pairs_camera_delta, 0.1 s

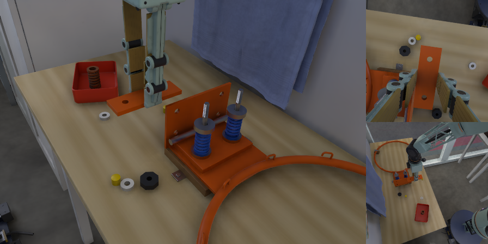R -70 -65 559, -6 78 62, -60 -52 61, 43. Camera 465, 5 -78 -62

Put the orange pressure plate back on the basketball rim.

position x=+37 y=-17 z=-17 rotation rx=-0.1 ry=+0.2 rz=-0.2 grip=-10
